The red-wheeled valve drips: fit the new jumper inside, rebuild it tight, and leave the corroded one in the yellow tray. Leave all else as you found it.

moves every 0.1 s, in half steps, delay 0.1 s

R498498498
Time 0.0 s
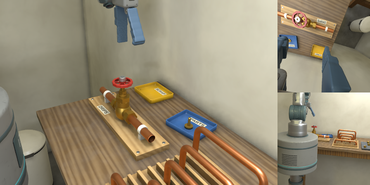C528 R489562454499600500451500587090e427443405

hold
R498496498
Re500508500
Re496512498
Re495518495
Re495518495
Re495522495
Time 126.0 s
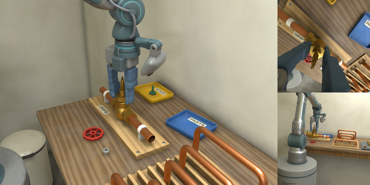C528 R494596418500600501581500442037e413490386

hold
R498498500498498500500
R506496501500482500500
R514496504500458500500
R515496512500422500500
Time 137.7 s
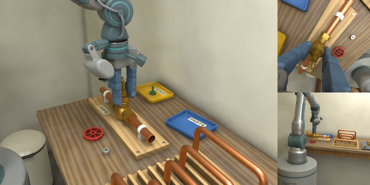C528 R486596417500600499425499434037e408489384

R497498526504626498500
R503498527504624498500
R509498525504624496500
R515498524502624496500
R520498520502624496500
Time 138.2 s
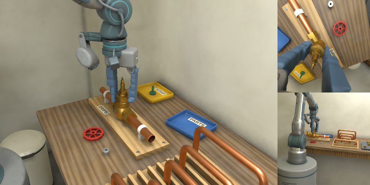C528 R485596422499600499407499536037e409489386

R524498517503626494500
R527498511501626494500
R530498505501624494500
R528498499500624496500
R529496493500624496500
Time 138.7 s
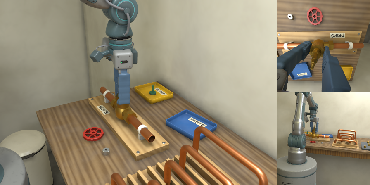C528 R488596425498600500489500599037e413490388

R528496487498624496500
R524496483498624496500
R519496478498624496500
R515496474498624496500
R509496473498624498500
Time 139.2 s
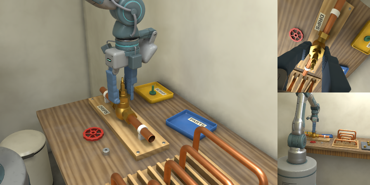C528 R493596424499600501583500555037e415491388

R503498470498624498500
R499498474498624498500
R495498475498618500500
R494498483498576500500
R497498490498532500500
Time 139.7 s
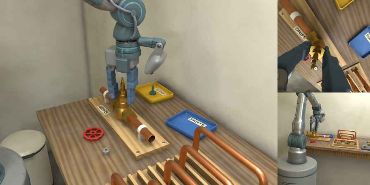C528 R494596419500600501588500453037e414490386

hold
hold
R499498494498500500516
hold
hold
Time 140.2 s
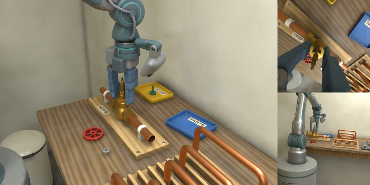C528 R494597418500600500581500441038e413490386

hold
R500496502500496500500
R508496503500480500500
R515496506498458500500
R515496512498422500500
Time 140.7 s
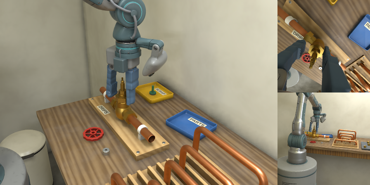C528 R495596418500600500586500448053e414490386

R506496521500392500500
R497498526500376500500
R491498527498374500500
R485498526498374500500
R479498522500374502500
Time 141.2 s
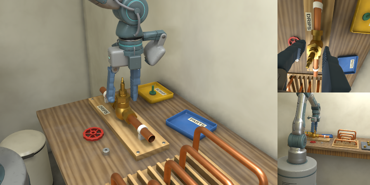C528 R496596424501600499591500540053e416491388

R476498515500372502500
R475498511500372502500
R471498505500372500500
R470498500500374500500
R471498493500374500500
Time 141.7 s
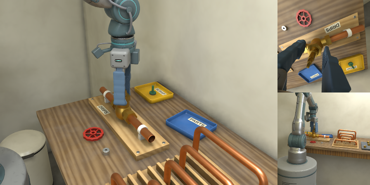C528 R490596427500600500504500600053e413490388

R475496489500374502500
R478498481498372502500
R480498478498372500500
R485498474498372500500
R491498473498374502500
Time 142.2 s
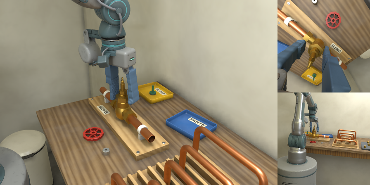C528 R484596423501600500413501549053e408489385

R497498471498374502500
R503498472498372500500
R509496473500372500500
R515498476498372500500
R518498482498374500500
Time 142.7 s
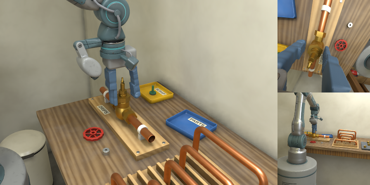C528 R485596416500600500417500444053e406489383

R520498488498378500500
R516498498498400500500
R511500507498430500500
R505500509500464500500
hold
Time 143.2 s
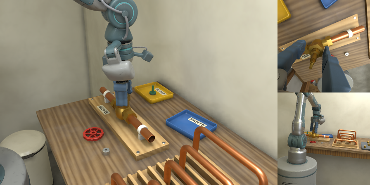C528 R489596415500600499488499401053e409489384

hold
R498496500500500498500
hold
R498498500500500500460
R498498500500500500460
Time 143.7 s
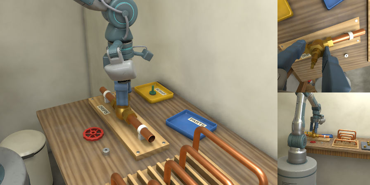C528 R490596416500600500490500400053e410489384

R498498500500500500460
R498498500500500500460
R496498498500500500490
R496498498500500500490
R492498501500526500490
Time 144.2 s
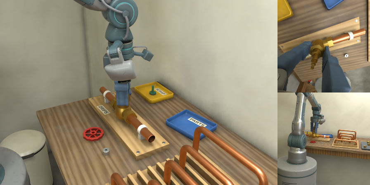C528 R490596416500600500490500401037e410489384

R483498504500572500500
R479498510502610500500
R480498516502624500500
R484498520502626500500
R487498523502626500500
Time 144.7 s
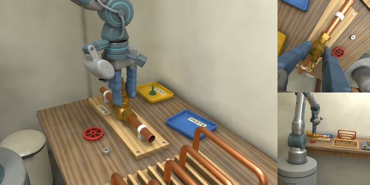C528 R486596417500600499425499434037e408489384

R493498525502626498500
R499498526502626498500
R505498527502626496500
R511498525502626496500
R518498522502624496500
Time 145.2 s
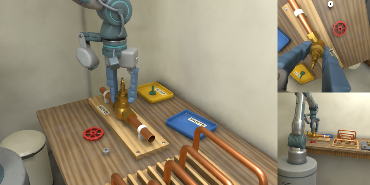C528 R485596422499600499407499536037e409489386

R522498519503624494500
R527498513503626494500
R529498509501626494500
R530498503501626494500
R530498498501624494500
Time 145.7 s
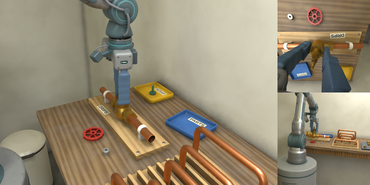C528 R488597425498600500489500599037e412490388

R529498489498624496500
R526498485498624496500
R522498480498626496500
R517498476498626496500
R513498475498616498500
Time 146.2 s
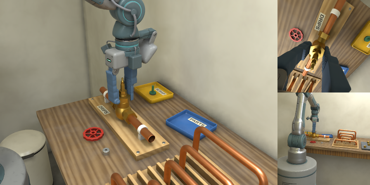C528 R493597424499600501583501555037e415491388

R507498477496600498500
R504498480496578498500
R502498484498554498500
R501498488498532500500
R501498492498518500500
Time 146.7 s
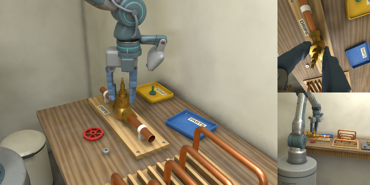C528 R494597420500600501600500492038e415491387

hold
hold
R500498496498508498514
hold
hold
hold
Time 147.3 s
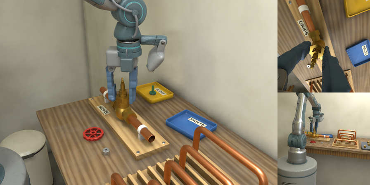C528 R494597420500600500599500488045e415491387

hold
hold
hold
hold
R502484498
R504466498
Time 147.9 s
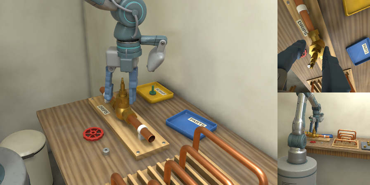C528 R495597420500600499599500485053e415491387

R504432498
R498408498502496498500
R488394499505476493500
R476404497506452487514
R461438493505428470500
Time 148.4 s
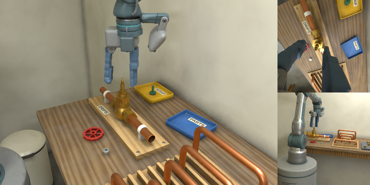C528 R495580419502600501600498491053e408489384

R449476490505412456500
R439506489500404448500
R441518489490402446500
R445530490480404449500
R447538488471404454500
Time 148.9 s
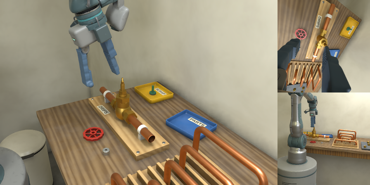C528 R483574417532593515573465559067e378488372

R447548488461402469500
R449554488455402485500
R455562489457406509500
R461568489461412528500
R469576490468420547500
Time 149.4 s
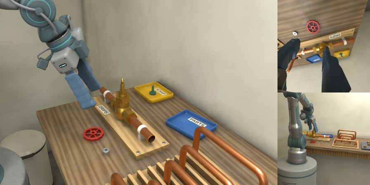C528 R470587414537591519494482598067e367490366

R475580491477432556500
R483570492489456545500
R491552495495478526500
R490530497499494510500
R494516499500498504500
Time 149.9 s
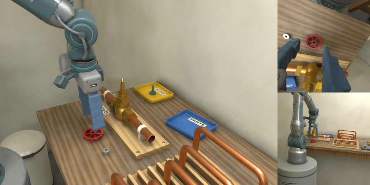C528 R465605412495599512452487587067e393487378

hold
R500502500
hold
hold
hold
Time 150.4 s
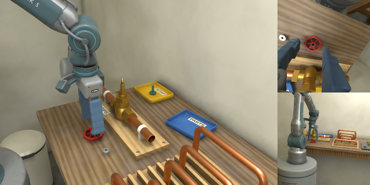C528 R465607412493599512451486586067e396487379

R498518496500498500500
R499536492500496500500
R501540490500496500500
R503526490
R501512494
hold
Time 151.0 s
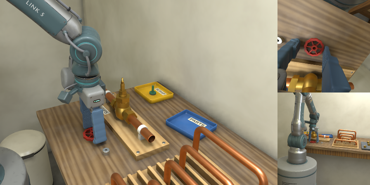C528 R465614411493599512449486585067e401488380

hold
R498498500500500500485
hold
hold
hold
hold
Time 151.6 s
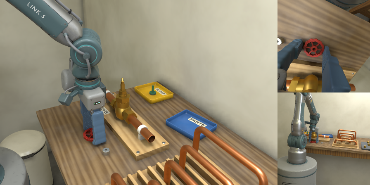C528 R465615411493599512449486585057e402488381

hold
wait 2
R498472500
R500444500
R502412502
R507396507500502500500
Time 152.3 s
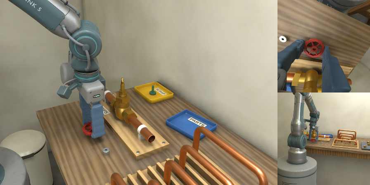C528 R465608411493599512450486585056e398488379

R516386514
R526386521500502500500
R537392530500502502500
R548402538
R565422548500502500500
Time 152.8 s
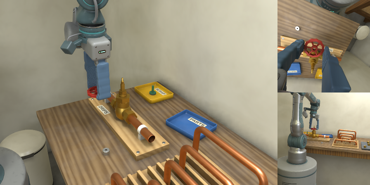C528 R472581416493599512451486586056e390487377

R572446555
R559484547
R539514531
R518522514
R509512507
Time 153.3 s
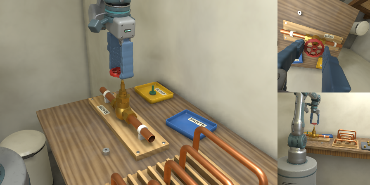C528 R485574426493599512452486587056e403488382

hold
R500500500
hold
hold
R498498500
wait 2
R498508500500502500500
R498518500
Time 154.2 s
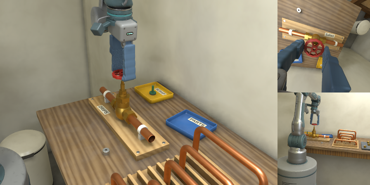C528 R486576427493599512452486587056e405488383

R498524500
R496520500
R496518500
R498514500
R498510500
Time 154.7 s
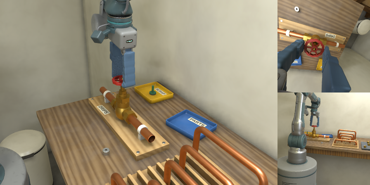C528 R486581427494599512453486587056e406489384

hold
hold
R498500500502500502510
hold
R498500500500500500500
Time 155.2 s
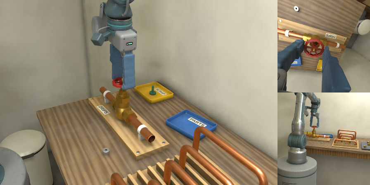C528 R486582427493599512453486587056e407489384

hold
hold
R498498498
hold
hold
R496484502
